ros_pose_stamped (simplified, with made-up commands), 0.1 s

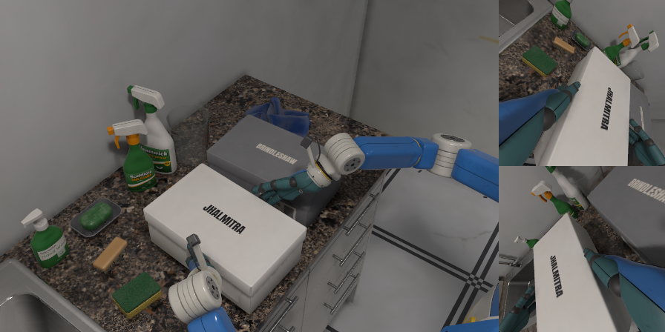R 602 42 1076, 5 97 -23, 66 -20 -72, 33, tips 55 104 74, 27 146 94, 5 157 98. L 609 165 1076, -7 -97 -22, -68 -12 72, 31, tips 56 -104 74, 28 -145 93, 4 -156 100. Base. Camera 166 702 1972, 43 -59 -69, -81 -59 0
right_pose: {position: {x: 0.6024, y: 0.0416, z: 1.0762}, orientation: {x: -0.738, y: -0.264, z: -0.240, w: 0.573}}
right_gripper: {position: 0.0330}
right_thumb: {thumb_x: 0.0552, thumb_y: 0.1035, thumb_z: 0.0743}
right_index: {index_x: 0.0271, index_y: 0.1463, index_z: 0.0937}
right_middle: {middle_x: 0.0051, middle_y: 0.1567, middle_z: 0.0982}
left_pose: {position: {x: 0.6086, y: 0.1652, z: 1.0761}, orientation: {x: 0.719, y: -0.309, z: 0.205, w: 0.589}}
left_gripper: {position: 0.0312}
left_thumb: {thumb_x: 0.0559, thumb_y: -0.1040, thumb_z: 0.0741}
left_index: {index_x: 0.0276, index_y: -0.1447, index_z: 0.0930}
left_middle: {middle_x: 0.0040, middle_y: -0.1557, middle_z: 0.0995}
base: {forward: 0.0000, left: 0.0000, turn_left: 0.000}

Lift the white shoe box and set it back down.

right_pose: {position: {x: 0.6005, y: 0.0454, z: 1.0786}, orientation: {x: -0.730, y: -0.270, z: -0.239, w: 0.580}}
right_gripper: {position: 0.0333}
right_thumb: {thumb_x: 0.0552, thumb_y: 0.1035, thumb_z: 0.0742}
right_index: {index_x: 0.0291, index_y: 0.1473, index_z: 0.0897}
right_middle: {middle_x: 0.0060, middle_y: 0.1577, middle_z: 0.0932}
left_pose: {position: {x: 0.6073, y: 0.1619, z: 1.0783}, orientation: {x: 0.710, y: -0.315, z: 0.204, w: 0.595}}
left_gripper: {position: 0.0141}
left_thumb: {thumb_x: 0.0564, thumb_y: -0.1035, thumb_z: 0.0741}
left_index: {index_x: 0.0286, index_y: -0.1397, index_z: 0.0990}
left_middle: {middle_x: 0.0060, middle_y: -0.1497, middle_z: 0.1065}
base: {forward: -0.0001, left: 0.0000, turn_left: 0.000}
